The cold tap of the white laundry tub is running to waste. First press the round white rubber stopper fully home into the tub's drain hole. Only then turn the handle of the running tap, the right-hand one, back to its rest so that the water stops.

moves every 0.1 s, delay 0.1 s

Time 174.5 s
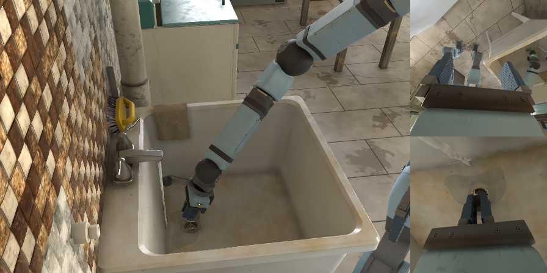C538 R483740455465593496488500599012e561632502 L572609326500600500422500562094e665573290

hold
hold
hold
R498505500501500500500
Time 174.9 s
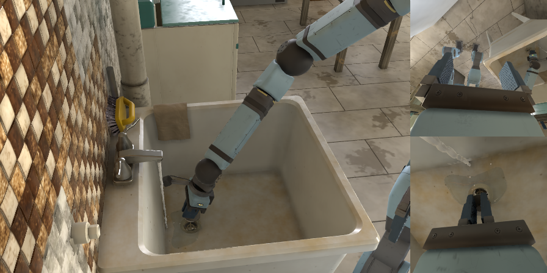C538 R483740455465593496488500599012e561631502 L572609326500600500422500562094e665573290

R496511500
R497514499501500501500
R498514500
R499512500501500501500
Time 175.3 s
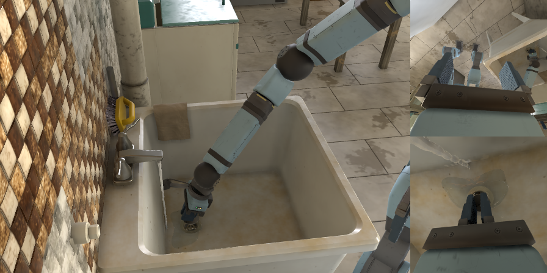C538 R482745455464593497488499599012e561635496 L572609326500600500422500562094e665573290

R500510500
R500508499
R500508500
R500508500
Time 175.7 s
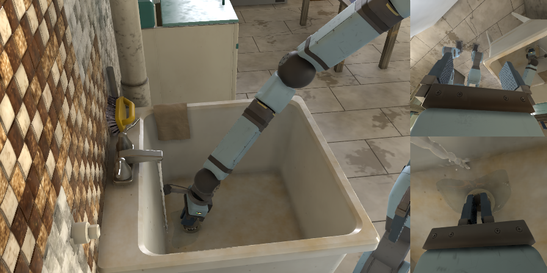C538 R482749455463593498488498599012e561637492 L572609326500600500422500562094e665573290

R500510501
R500511501
R500512501499500500500
R500514501
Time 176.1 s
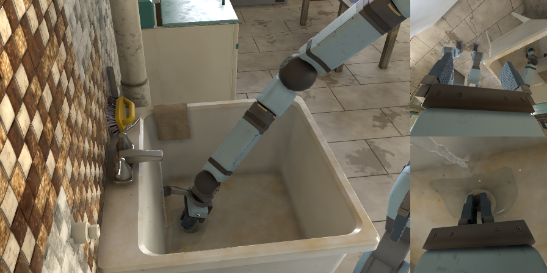C538 R482749455463593497488498599012e561637490 L572609326500600500422499562094e665573290

R500516501499500499500
R500517501
R500518501499500500500
R500519501
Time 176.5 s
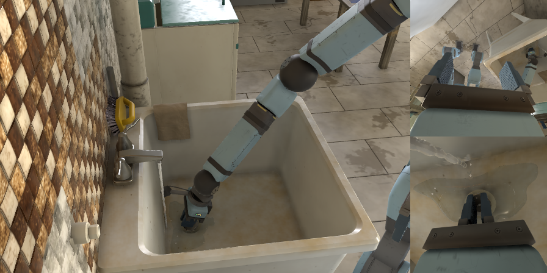C538 R482750455464593496488499599012e561637489 L573609326499600500422499562094e665573290

hold
hold
R500514501
R500509501
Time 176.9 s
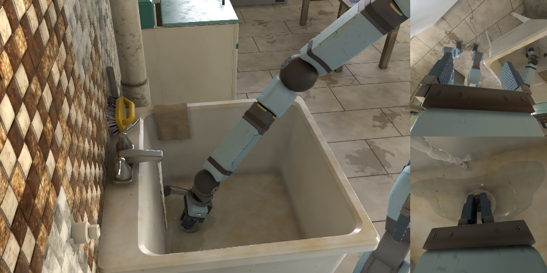C538 R482750455464593496488500599012e561637490 L573609326499600500422499562094e665573290

R500504501
R500500501
R500499501
hold
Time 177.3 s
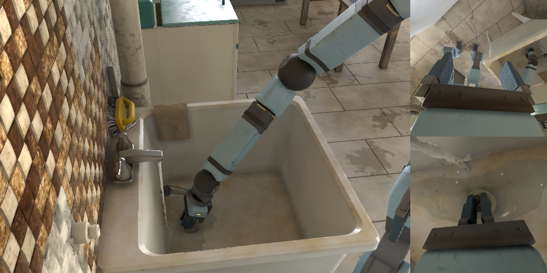C538 R482750455464593496488500599012e562637492 L572609326500600500422500562094e665573290

R500498500
hold
hold
hold
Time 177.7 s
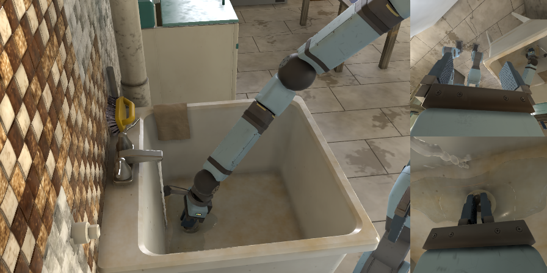C538 R482750455464593496488500599012e562637492 L572609326500600500422500562094e665573290

hold
R500498501500500500515
hold
hold
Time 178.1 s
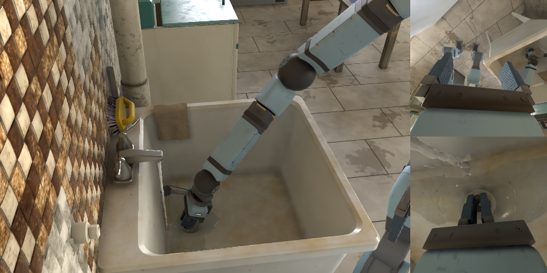C538 R482750455464593496488500599012e562637492 L572609326500600500422500562094e665573290

hold
hold
hold
hold
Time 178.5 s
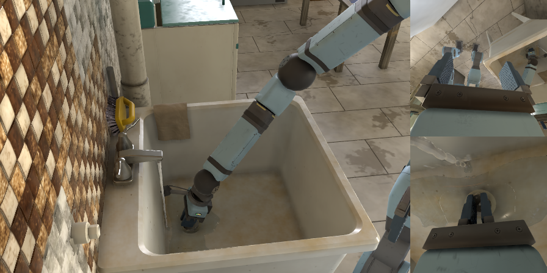C538 R482749455464593496488500599026e561637492 L572609326500600500422500562094e665573290

hold
R500499499
R500494499
R501486501e497490516
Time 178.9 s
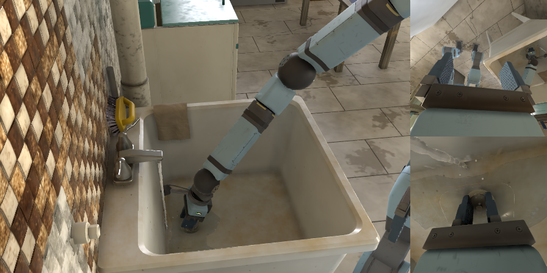C538 R482748455464593496488500599027e561636493 L572609326500600500422500562094e665573290

R503475502
R505464503500500499497
R508456505500501498500
R511452507500502498500
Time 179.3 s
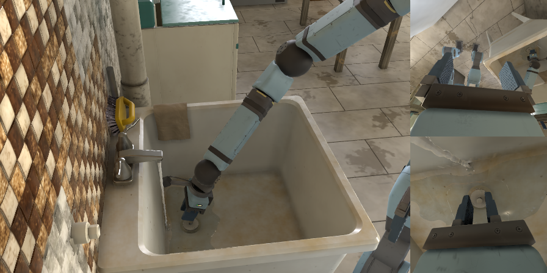C538 R483736456465593496489500599027e560627508 L572609326500600500422500562094e665573290

R511450507500502498496
R508450507500502498495
R504450508500502497500
R499450509500502497496e484454523
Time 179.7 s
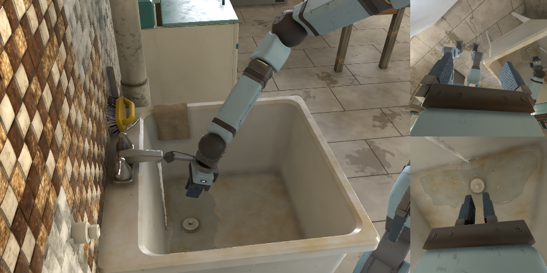C538 R488714459467594497492500600019e557611523 L572609326500600500422500562094e665573290

R493450510500501498500
R488451511500501498495
R483453511500502497500
R478454511500502497500
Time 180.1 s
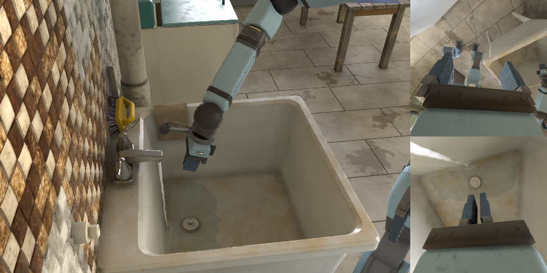C538 R483689464471596498495500600009e549589529 L572609326500600500422500562094e665573290

R476455511500502498500
R475459510500502498490
R471465507
R470474505501501499500
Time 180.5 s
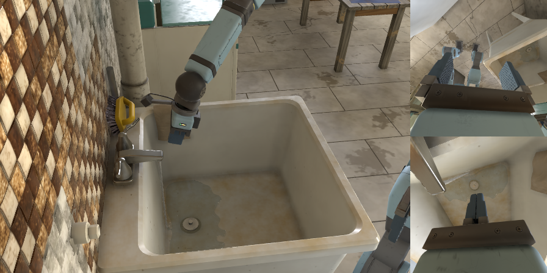C538 R473673468473596499497500600000e542570528 L572609326500600500422500562094e665573290

R474487503e496504494
R478496500e502522497
R481500498e506533498
R484502499500500500500
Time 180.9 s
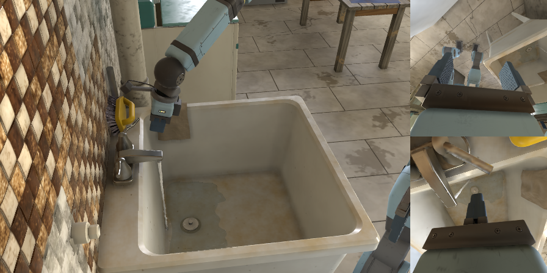C538 R461668468474597500498500600000e542577526 L572609326500600500422500562094e665573290

R486502498
R491501499
hold
R500500500
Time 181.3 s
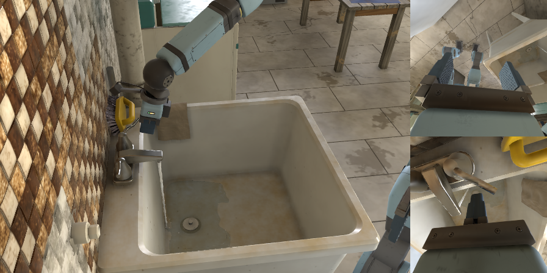C538 R457668468474597500498500600000e542583524 L572609326500600500422500562094e665573290

hold
hold
hold
hold
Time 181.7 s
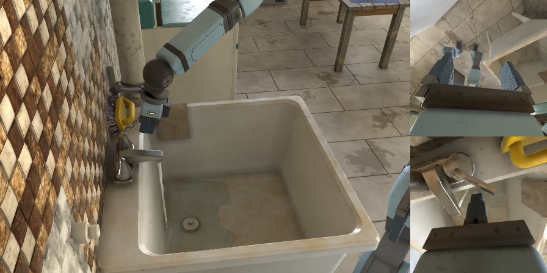C538 R457668468474597500498500600000e542583524 L572609326500600500422500562094e665573290

hold
R496500503
R492500505
R489500507
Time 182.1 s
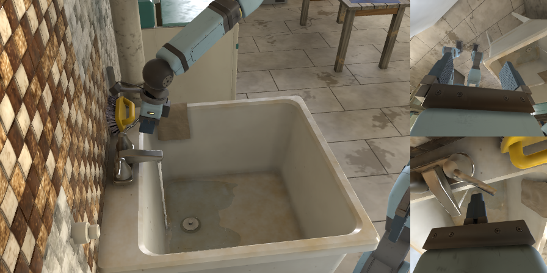C538 R456668469474597500498500600000e542584523 L572609326500600500422500562094e665573290

R487500508
R487500507
R486500506
R485500504
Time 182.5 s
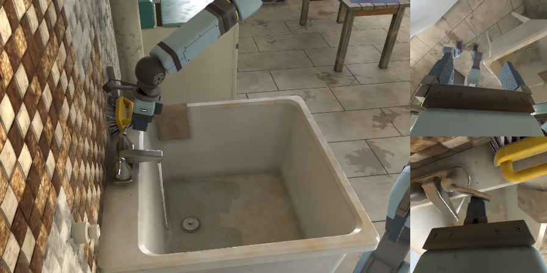C538 R450668472474597499498500600000e542587521 L572609326500600500422500562094e665573290

R486500503
R489500501
R492500500
hold
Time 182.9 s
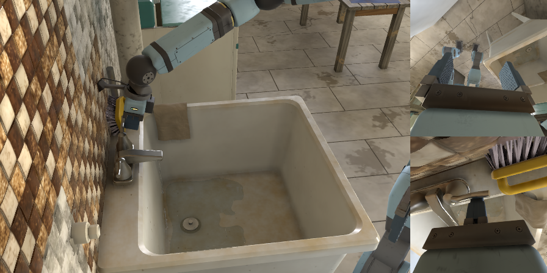C538 R446668473475597500498500600000e541591518 L572609326500600500422500562094e665573290

hold
R495500500
hold
hold
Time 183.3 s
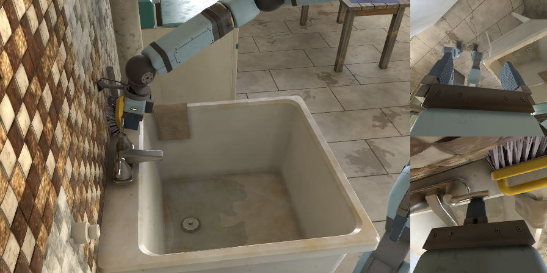C538 R446668473475597500497500600000e541591518 L572609326500600500422500562094e665573290

R498499500
R503497501500500501510
R513493503500500500507
R523489503500500500531
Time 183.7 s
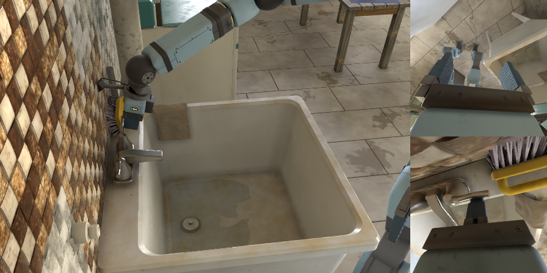C538 R449667473474597500498500600006e541587521 L571609326500600500422500562094e665573290

R522488502e498457514
R518490502e497460509
R516492501e500472508
R516493500e509492512
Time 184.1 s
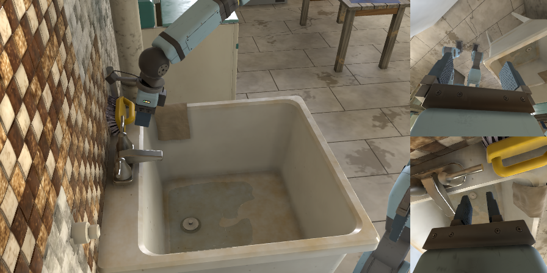C538 R456663474474596500498500600031e541571526 L572609326500600500422500562094e665573290

R517490501499500499534e518511517
R524484503e530522525
R531479504500500500535e535525527
R530478505e536529523
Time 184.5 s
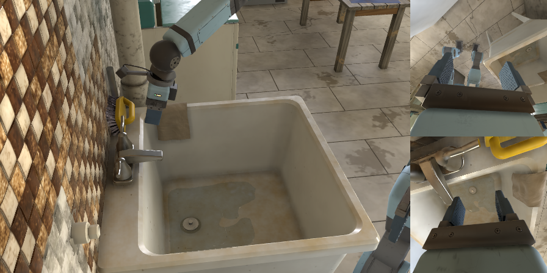C538 R468656475474597499497500600085e552579536 L572609326500600500422500562094e665573290

R525481504501500500509e530526516
R517488502
R510494500500500500500
R504498500
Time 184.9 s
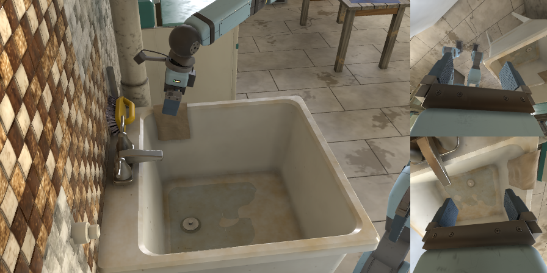C538 R476649476474597500498500600094e562586541 L572609326500600500422500562094e665573290

hold
hold
hold
hold
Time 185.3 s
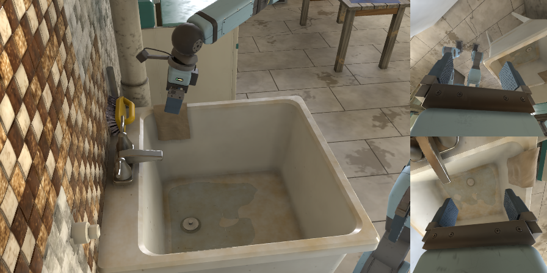C538 R476649476474597499498500600094e562586541 L572609326500600500422500562094e665573290

hold
R500500499
hold
hold
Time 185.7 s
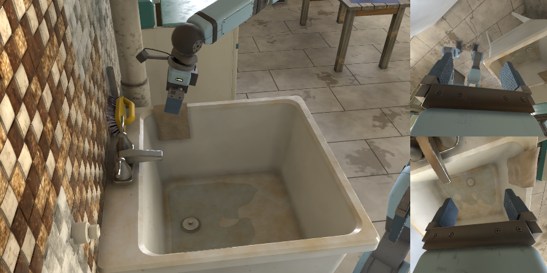C538 R476649476474597499498500600094e562586541 L572609326500600500422500562094e665573290

hold
hold
hold
hold
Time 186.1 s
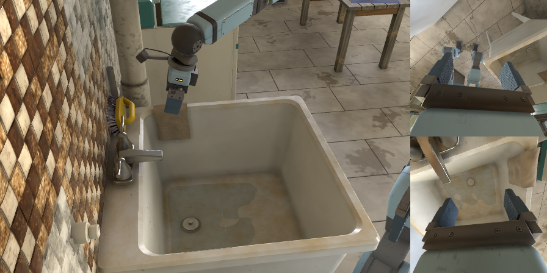C538 R476649476474597499497500600094e562586541 L572609326500600500422500562094e665573290

hold
hold
hold
hold
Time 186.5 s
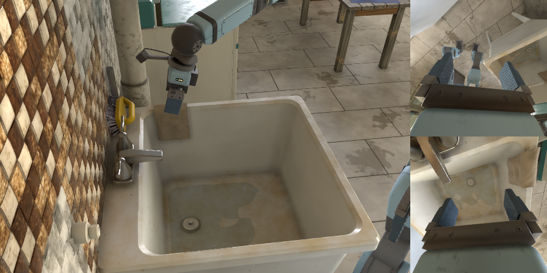C538 R476649476474597499497500600094e562586541 L572609326500600500422500562094e665573290

hold
hold
hold
hold
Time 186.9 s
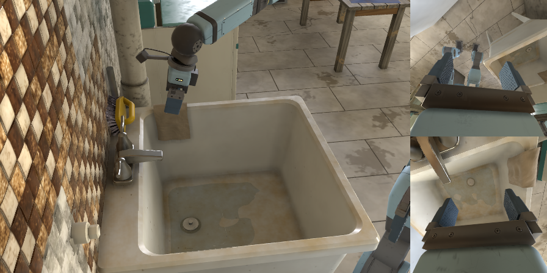C538 R476649476474597499497500600094e562586541 L572609326500600500422500562094e665573290

hold
hold
hold
hold
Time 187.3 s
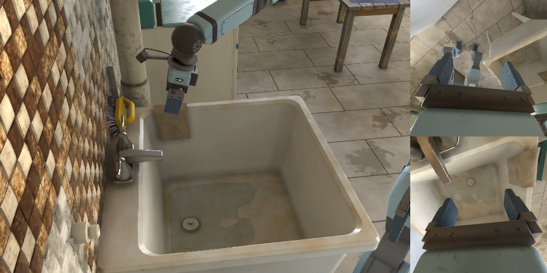C538 R476649476474597499497500600094e562586541 L572609326500600500422500562094e665573290

done
